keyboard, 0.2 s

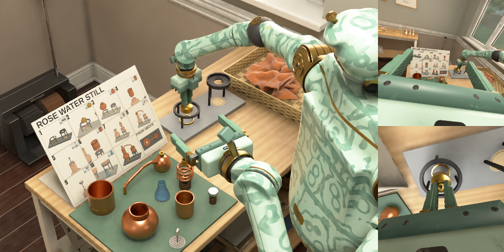R -6 1212 1570, 1 100 1, 71 -1 71, 13. L 24 775 903, -51 7 85, 86 -2 52, 110. Base. Camera 1319, 0 65 76, 100 0 0

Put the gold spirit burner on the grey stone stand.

R> d1 f20 x13
